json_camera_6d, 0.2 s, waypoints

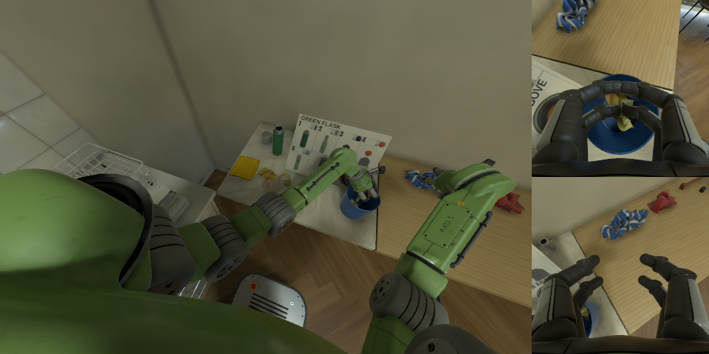R 603 31 593, 56 5 83, 61 65 -46, 56, tips 18 -36 147, 18 36 146, -18 35 146, -18 -35 146. L 435 62 731, 70 48 53, -12 81 -57, 0, tips 18 5 131, 18 -4 132, -18 -5 129, -18 9 130. Base. Camera 797, 0 -57 -82
{"right": {"position": [0.603, 0.031, 0.593], "rotation": [0.562, -0.757, -0.333, 0.607, 0.651, -0.455], "gripper": 0.056, "thumb": [0.018, -0.036, 0.147], "index": [0.018, 0.036, 0.146], "middle": [-0.018, 0.035, 0.146], "ring": [-0.018, -0.035, 0.146]}, "left": {"position": [0.435, 0.062, 0.731], "rotation": [0.703, -0.332, -0.628, -0.125, 0.813, -0.569], "gripper": 0.000, "thumb": [0.018, 0.005, 0.131], "index": [0.018, -0.004, 0.132], "middle": [-0.018, -0.005, 0.129], "ring": [-0.018, 0.009, 0.130]}, "base": [0.000, 0.000, 0.000]}

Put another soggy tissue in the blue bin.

{"right": {"position": [0.603, 0.031, 0.593], "rotation": [0.561, -0.757, -0.333, 0.607, 0.651, -0.456], "gripper": 0.056, "thumb": [0.018, -0.036, 0.146], "index": [0.018, 0.036, 0.147], "middle": [-0.018, 0.036, 0.147], "ring": [-0.018, -0.036, 0.147]}, "left": {"position": [0.435, 0.062, 0.731], "rotation": [0.703, -0.333, -0.628, -0.124, 0.812, -0.570], "gripper": 0.017, "thumb": [0.018, 0.028, 0.144], "index": [0.018, -0.023, 0.142], "middle": [-0.018, -0.024, 0.142], "ring": [-0.018, 0.026, 0.143]}, "base": [0.000, 0.000, 0.000]}
